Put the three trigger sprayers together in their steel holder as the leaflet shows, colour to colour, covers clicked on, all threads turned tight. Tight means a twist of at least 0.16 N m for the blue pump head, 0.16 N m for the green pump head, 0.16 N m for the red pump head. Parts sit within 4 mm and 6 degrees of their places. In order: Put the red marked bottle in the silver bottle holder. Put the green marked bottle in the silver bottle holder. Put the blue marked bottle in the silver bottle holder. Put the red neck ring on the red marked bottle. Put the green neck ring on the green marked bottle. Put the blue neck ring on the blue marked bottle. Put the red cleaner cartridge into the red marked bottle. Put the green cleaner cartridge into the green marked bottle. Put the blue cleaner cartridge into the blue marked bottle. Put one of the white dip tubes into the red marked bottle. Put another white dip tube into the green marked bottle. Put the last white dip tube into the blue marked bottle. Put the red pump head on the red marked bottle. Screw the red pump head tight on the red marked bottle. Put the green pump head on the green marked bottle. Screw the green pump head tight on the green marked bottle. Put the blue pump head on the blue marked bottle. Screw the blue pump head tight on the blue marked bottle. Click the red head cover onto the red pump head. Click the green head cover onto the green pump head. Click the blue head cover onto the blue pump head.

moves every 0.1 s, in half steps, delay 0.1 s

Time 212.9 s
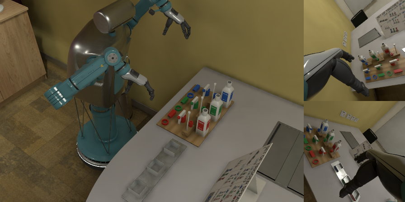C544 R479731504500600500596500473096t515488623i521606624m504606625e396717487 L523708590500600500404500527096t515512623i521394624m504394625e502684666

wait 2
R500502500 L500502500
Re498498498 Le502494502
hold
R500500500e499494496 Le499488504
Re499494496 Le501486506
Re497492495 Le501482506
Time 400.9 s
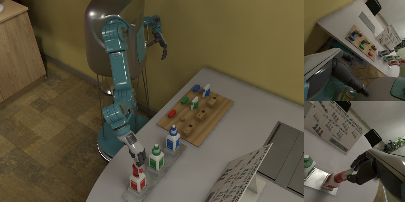C544 R477756436499600500574500433023t515528625i521566625m504566625e462745511 L499774650454522414423442526096t515512623i521394624m504394625e430751706

R500500502502396498500
R500500502502398500500
R498500500500404500500
R498498500500412498500
R498512500500436498500
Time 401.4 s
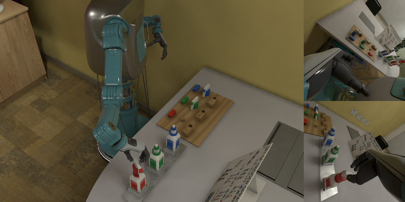C544 R477756436500600500598500519023t515528625i521566625m504566625e450727497 L499774650454522414423442526096t515512623i521394624m504394625e430751706

R498538502500470500500
R498546502500492500500
hold
R500506500
hold
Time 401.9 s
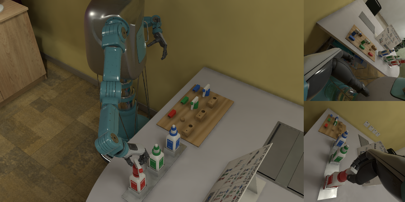C544 R477763436500600500592500539023t515528625i521566625m504566625e450717492 L499774650454522414423442526096t515512623i521394624m504394625e430751706

Rt500506500i500495500m500495500
hold
Rt500505500i500495500m500495500
Rt500505500i500495500m500495500
Rt500501500i500495500m500499500
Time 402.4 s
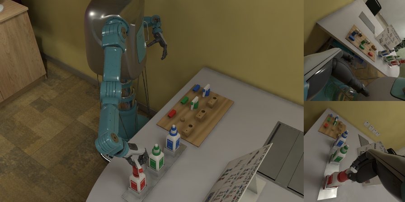C544 R477763436500600500592500539013t515533625i521561625m504561625e450717492 L499774650454522414423442526096t515512623i521394624m504394625e430751706

Ri500494500
Rt500509497i499496498m500497498
Rt502523492i499489495m501492497
Rt504534485i498481491m501489496
Rt504534484i498479490m501488495
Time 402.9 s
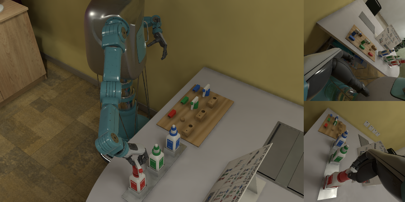C544 R477763436500600500592500539009t515535624i521558625m504559625e450718492 L499774650454522414423442526096t515512623i521394624m504394625e430751706

R502500498500516500500i499478490
R502500498500544500500m500488494
R500500500500568500500t504535483i492482491e505588546
R498502500500584500500m500487494
R500502500500594500500
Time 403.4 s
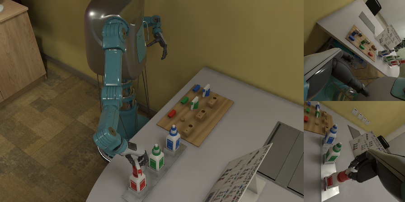C544 R477763436500600500600500504008t513535624i527555625m505560626e450729498 L499774650454522414423442526096t515512623i521394624m504394625e430751706

R502502500502598500500t508535483
R502502498502600500500e545560560
R502502498500600500500
R502502498500600500500t510535483m499484493
R502500498500582500500
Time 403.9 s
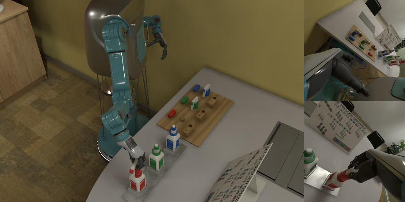C544 R477763436500600500565500424007t511535624i527552624m506562626e459747513 L499774650454522414423442526096t515512623i521394624m504394625e430751706

R500500498500558500500t514535483m499482492
R500500498500534500500t516535482m499481491
R500500498500520500500
Rt519536482
R498500500502506500500m500482492
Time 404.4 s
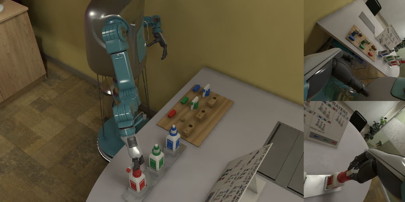C544 R478763435501600499531499405007t507534624i526549622m505563626e466750519 L499774650454522414423442526096t515512623i521394624m504394625e430751706

Rt521537481
hold
R500502500500504502500t523537481m499480490
hold
Ri494487493m500482491
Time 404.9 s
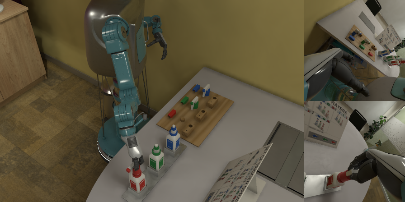C544 R478763435500600499530500405007t507534624i526549622m504563626e467750519 L499774650454522414423442526096t515512623i521394624m504394625e430751706

Rt521533484i494488493m501484493
Rt510514497i499495498m500493498
Rt501500500i506498499m499501500
Rt502499500i506499499m499502500
Rt502499500i503501500m499502500
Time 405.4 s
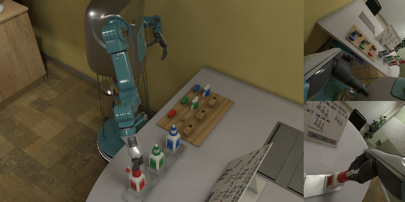C544 R477763435500600500529500404010t505532624i525550623m505564626e467750519 L499774650454522414423442526096t515512623i521394624m504394625e430751706

Rt502499500i502502500m499502500
R500500500t504496500i501507501m500503500
Rt507491500i500513502m500509499
Rt509489500i497516503m500512499
Rt505494500i497513502m500507499
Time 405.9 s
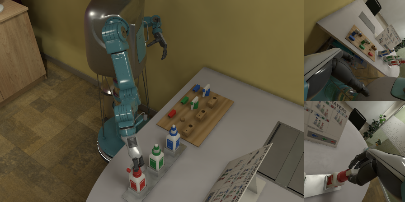C544 R477763435500600500528500404026t511525624i527560624m504572626e467750520 L499774650454522414423442526096t515512623i521394624m504394625e430751706

Ri496507501m500501500
Rt500501500i497503500m500496500
Rm500495500
Ri499501500
hold
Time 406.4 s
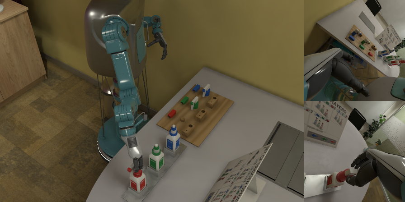C544 R477763435500600500528500404035t515522624i522570625m504573625e467750520 L499774650454522414423442526096t515512623i521394624m504394625e430751706

hold
R505484507
R513468517
R534466546
R553476572500498500500
R562490586500494500500
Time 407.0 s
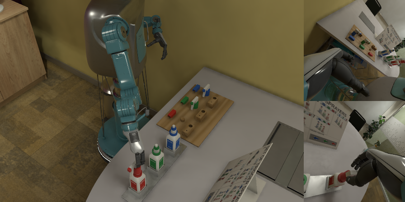C544 R481758440500600500528500404034t515522624i521571625m504572625e469750521 L499774649454522414423442526096t515512623i521394624m504394625e430751706

R565502591502488500500
R567510591502484500500e527522567
R567512591502484500500t500502500i500497500m500497500
R569512592502484498500t501502500i500498500m500499500
R567512591502484500500t501513498i499491498m500496499
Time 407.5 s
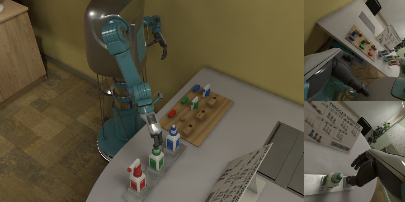C544 R498758463500600499538500408033t515523624i521570625m504571625e476757538 L499774650454522414423442526096t515512623i521394624m504394625e430751706

R567510591500484500500t500502500i500499500m500498500
R565510591500484500500t501509498i500493499m500496499
R565512593502484500500t500496501i500503501m500500501e484516548
R563514592502484498500e460520525
R559518593502484498500e447520510
